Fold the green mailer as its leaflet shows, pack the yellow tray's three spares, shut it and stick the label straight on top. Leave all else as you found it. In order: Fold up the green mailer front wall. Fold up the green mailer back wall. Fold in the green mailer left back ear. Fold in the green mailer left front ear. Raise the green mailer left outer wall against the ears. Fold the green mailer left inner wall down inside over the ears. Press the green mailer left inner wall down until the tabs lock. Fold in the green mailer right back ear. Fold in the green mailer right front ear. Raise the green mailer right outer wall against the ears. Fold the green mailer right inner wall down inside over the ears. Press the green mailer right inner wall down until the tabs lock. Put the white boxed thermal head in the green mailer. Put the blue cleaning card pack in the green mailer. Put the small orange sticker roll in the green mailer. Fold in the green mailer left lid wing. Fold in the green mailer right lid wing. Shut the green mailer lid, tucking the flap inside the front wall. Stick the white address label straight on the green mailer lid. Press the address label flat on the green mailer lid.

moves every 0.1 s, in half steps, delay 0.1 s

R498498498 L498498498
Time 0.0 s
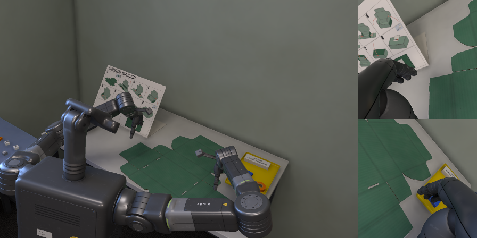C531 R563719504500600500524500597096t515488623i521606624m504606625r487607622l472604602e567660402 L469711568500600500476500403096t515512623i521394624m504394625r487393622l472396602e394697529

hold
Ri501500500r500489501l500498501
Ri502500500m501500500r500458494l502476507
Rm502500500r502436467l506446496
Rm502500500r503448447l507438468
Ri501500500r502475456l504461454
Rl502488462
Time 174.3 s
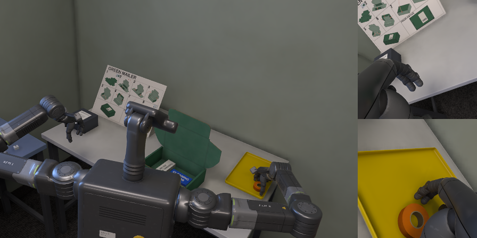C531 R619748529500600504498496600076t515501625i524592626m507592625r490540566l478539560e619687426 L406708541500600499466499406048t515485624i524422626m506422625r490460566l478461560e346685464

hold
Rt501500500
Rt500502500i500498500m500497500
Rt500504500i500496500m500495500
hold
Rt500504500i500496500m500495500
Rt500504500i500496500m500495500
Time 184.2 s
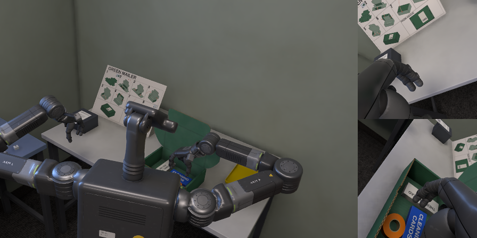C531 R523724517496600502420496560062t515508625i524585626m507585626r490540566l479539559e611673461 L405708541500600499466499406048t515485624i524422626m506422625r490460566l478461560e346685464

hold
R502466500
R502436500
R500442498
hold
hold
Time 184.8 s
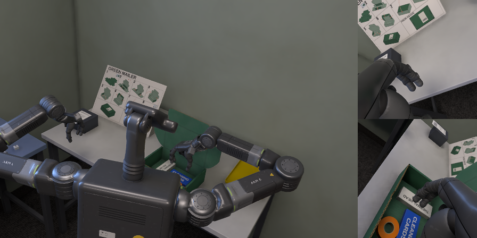C531 R523715517496600503420496560062t515508625i524585626m507585626r490540566l479539559e611670461 L405708541500600499466499406048t515485624i524422626m506422625r490460566l478461560e346685464

R502498500
R502498500
Re500490496 B499502496
B498509485
B496518469
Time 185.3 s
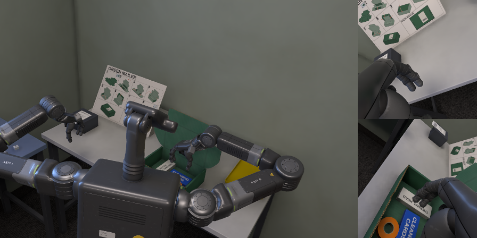C531 R523715517496600502420496560062t515508625i524585626m507585626r490540566l479539559e610670460 L406708541500600499466499406048t515485624i524422626m506422625r490460566l478461560e346685465

B495528453
B493535441
B492541431
B492543428
B492544427
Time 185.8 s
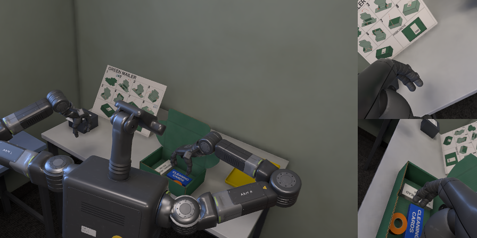C531 R523715508497600503431496573062t515508625i524585626m507585626r490540566l479539559e600669438 L411708552500600499450499413048t515485624i524422626m506422625r490460566l478461560e340685487

B493541431
B494536439
B495528452
B496520466
B498510482
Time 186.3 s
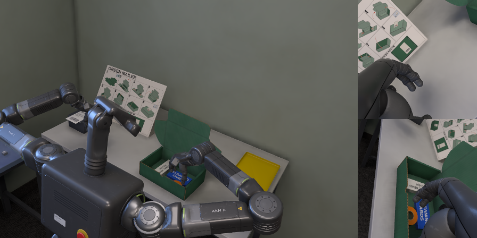C531 R520715497498600504450496587062t515508625i524585626m507585626r490540566l479539559e579669410 L422708565500600499432499427048t515485624i524422626m506422625r490460566l478461560e338685519

hold
hold
hold
hold
hold
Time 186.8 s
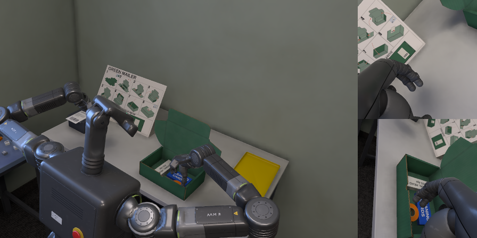C531 R521715496498600504453496588062t515508625i524585626m507585626r490540566l479539559e576669407 L424708566499600500429499429048t515485624i524422626m506422625r490460566l478461560e338685523

hold
hold
hold
R501490534502514502500t500504500i499497500m500496500 L523494514495498492500t500501500i500499500m500499500
R499480570504530502500t500509500i499492500m500490500 L544490529489496483500
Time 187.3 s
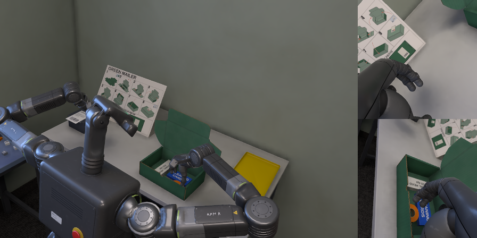C531 R521715496498600504453496588062t515508625i524585626m507585626r490540566l479539559e576669407 L424708567499600499430499429048t515485624i524422626m506422625r490460566l478461560e338685523

R497472592506538502500t500512500i500489500m500487500 L557490540486496477500
R497470591506538502500t500511500i500489500m500492500 L557490542486496477500
R496462583508538501500t500505500i500494500m500494500e477456568 L559490540486496475500
R496458575508538501500t500503500i500496500 L559488536486496473500
R495454565508536499500t499500500m500499500 L557490534486496473500
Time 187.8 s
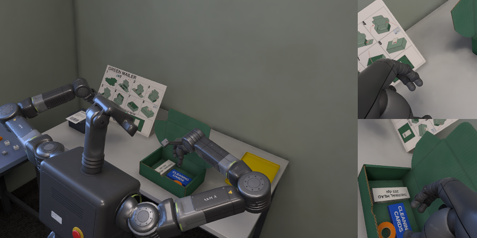C531 R520708518498600509483491598036t516521625i524572626m507572626r490540566l479539559e573661424 L439706576519597487432504426049t515486624i524421626m506421625r490460566l478461560e345685531

R492452557508536499500t500504499i500496499m499497499r500500499 L557492532486494471500
R490446547508536499500t500502500i500499500m500499500r499500500 L557494532486494471500
R489442539506534500500t500502500r499500500 L557494532486496471500
R488430529506534498500i500501500m500501500r500500501 L554494530486498469500
R488422521508534497500e454444528 L552496528483496465500
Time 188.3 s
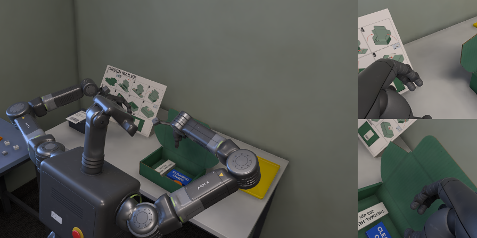C531 R518695532502599514513486598031t515523624i524570626m507570626r490540566l479539559e565651437 L454704585543587476437510423049t515486624i524421626m506421625r490460566l478461560e352686538

R485416517508532497500e450440522 L550496526483496465500
R485416515508532497500e448444522 L550496526485496465500
R486424521506530498500e448452526 L554498528485498465500
R488436529504528500500 L560500527483498465500
R492450547500526502500 L572500527481500467500e552524530
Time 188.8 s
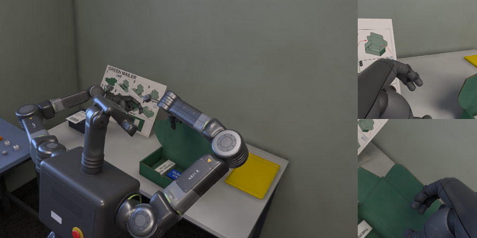C531 R514676537509598519539480590032t515523624i524570625m506570625r490540567l479539560e553637443 L468703592566567466442517420049t515486624i524421626m506421625r490460566l478461560e359690543

R495462567498524502500 L580500524480502469500
R499472586496522502500 L588500523480506469500
R501482592496518502500 L586502519482506473500
R501490564 L557500512489504483500
R502494524
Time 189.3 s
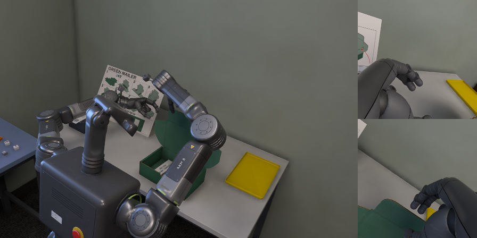C531 R514668557509599514556483581032t515523624i524570625m506570625r490540567l479539560e537635459 L489703598578541454444517419049t515486624i524421626m506421625r490460566l478461560e376699551

L502494494
hold
hold
R502500500500502500500
R502502502 L506500498
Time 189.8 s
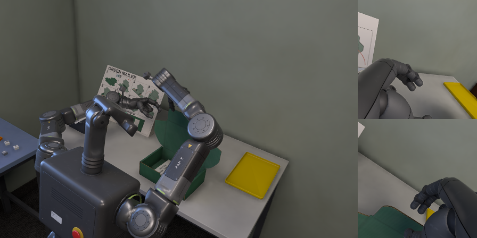C531 R514668558510598514556483581032t515523624i524570625m506570625r490540567l479539560e535636462 L490703598579540454444517419049t515486624i524421626m506421625r490460566l478461560e378700551

R507508508500500500500 L531500484
R513516513e497508510 L556502470
R513526513 L559504463
R509532507 L544502467
R502540500 L524498470
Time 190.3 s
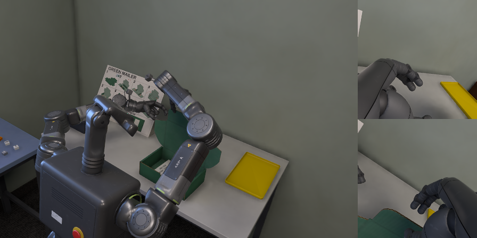C531 R516672561510599514556483581032t515523624i524570625m506570625r490540567l479539560e534637463 L499704593579540454444517419049t515486624i524421626m506421625r490460566l478461560e383701553

R500544496 L512496473e496490500
R500530496 L505498482
R500512496
hold
hold
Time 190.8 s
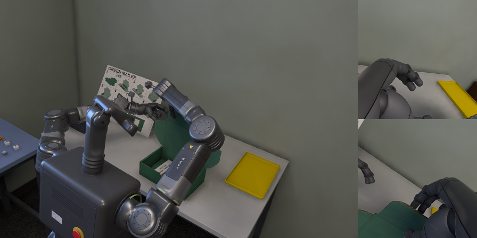C531 R516680561510599514556483581032t515523624i524570625m506570625r490540567l479539560e537640464 L501704589579540454444517419049t515486624i524421626m506421625r490460566l478461560e382699553

R502498498
hold
hold
L502496496
hold
R502496496
L500496496
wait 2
Rt500505500i500495500m500495500
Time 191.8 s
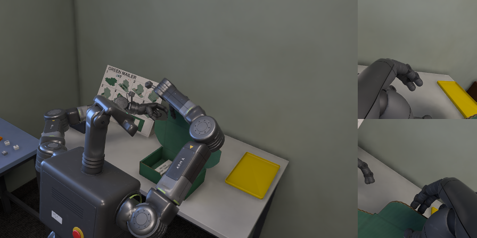C531 R516679561510599514556483581032t515523624i524570625m506570625r490540567l479539560e537640464 L501704589579540454444517419049t515486624i524421626m506421625r490460566l478461560e382699553

hold
Rt500505500i500495500m500495500
Rt500505500i500495500m500495500
Rt500504500i500495500m500495500
Rt500504500i500495500m500495500
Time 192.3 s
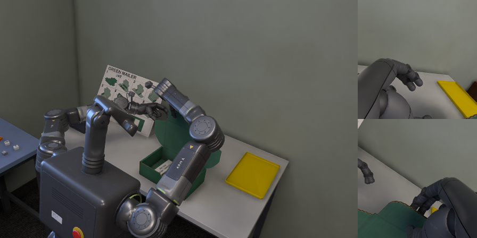C531 R516679561510599514556483581018t515530625i524563625m506563625r490540567l479539560e537640464 L501704589579540454444517419049t515486624i524421626m506421625r490460566l478461560e382699553

Rt500505500i500495500m500495500
Rt500505500i500495500m500495500
Rt500505500i500494500m500495500
Rt500505500i500494500m500494500
Rt500505500i500494500m500494500
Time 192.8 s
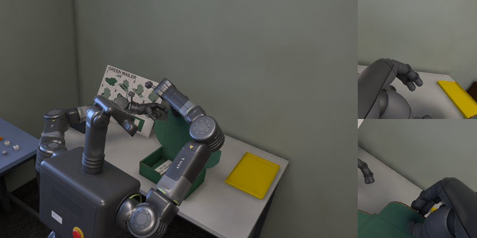C531 R516679561510599514556483581004t515537625i524555626m506556626r490540567l479539560e537640464 L501704589579540454444517419049t515486624i524421626m506421625r490460566l478461560e382699553

Rt500505500
Rt501511496i498494497m500495497r500500498l500500499
Rt502523490i497489495m499491494r500500497l500500497
Rt504531484i496485492m499487491
Rr500500497
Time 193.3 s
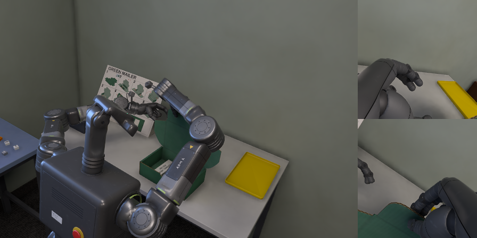C531 R516680561510599514556483581000t515540624i524552626m506553625r490540564l479539558e537640464 L501704589579540454444517419049t515486624i524421626m506421625r490460566l478461560e382699553

Rt503530485i494484493m498485492r500500497l501501498
Rl501501498
Rr500500497l501501498
Rt505529485i500483492r500500497l500500498
R500496496
